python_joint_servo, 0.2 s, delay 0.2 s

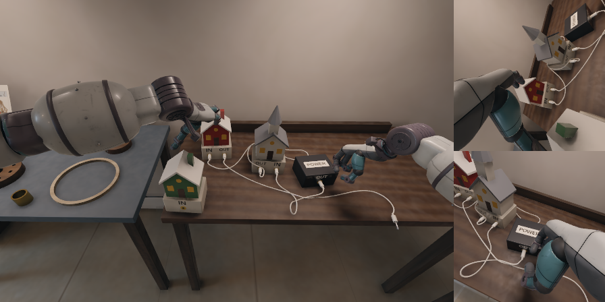R joints 37 66 -30 96 74 -61 26, 647 -456 123, -17 32 -93, 98 -4 -20, 13, tips 24 34 133, 26 82 135, 9 54 93. L joints 91 39 -85 107 44 -64 22, 754 55 263, 34 28 -90, -70 72 -4, 119, tips 21 36 139, 30 -151 139, 6 -151 140. Torso joints 552. Base. Camera 135 -6 702, 76 -6 -64, -8 -100 0
right.servo_j([0.646, 1.159, -0.525, 1.682, 1.298, -1.060, 0.460])
right.gripper.move(0.013)
right.move_thumb(0.024, 0.034, 0.133)
right.move_index(0.026, 0.082, 0.135)
right.move_middle(0.009, 0.054, 0.093)
left.servo_j([1.583, 0.677, -1.476, 1.860, 0.767, -1.114, 0.385])
left.gripper.move(0.119)
left.move_thumb(0.021, 0.036, 0.139)
left.move_index(0.030, -0.151, 0.139)
left.move_middle(0.006, -0.151, 0.140)
torso.move(0.552)
base.move(0.000, 0.000, 0.000)

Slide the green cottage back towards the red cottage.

right.servo_j([0.550, 1.220, -0.453, 1.550, 1.618, -1.034, -0.071])
right.move_index(0.026, 0.083, 0.135)
left.servo_j([1.558, 0.812, -1.514, 2.019, 0.755, -0.957, 0.161])
